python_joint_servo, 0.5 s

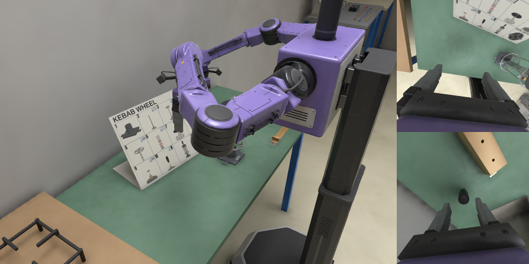R joints 86 22 63 56 -55 -76 -8, 621 -194 114, 0 0 -100, -87 49 0, 58. L joints 135 88 54 138 -43 -117 -91, 345 300 327, 0 0 -100, 0 -100 0, 94. Torso joints 814. Base. Camera -180 1020 865, 47 -69 -55, -83 -56 0
right.servo_j([1.508, 0.389, 1.101, 0.984, -0.953, -1.335, -0.131])
right.gripper.move(0.058)
left.servo_j([2.360, 1.536, 0.943, 2.402, -0.749, -2.039, -1.591])
left.gripper.move(0.094)
torso.move(0.814)
base.move(0.000, 0.000, 0.000)

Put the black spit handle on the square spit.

right.servo_j([1.452, 0.353, 1.092, 0.922, -0.972, -1.283, -0.165])
left.servo_j([2.360, 1.535, 0.943, 2.401, -0.749, -2.038, -1.591])
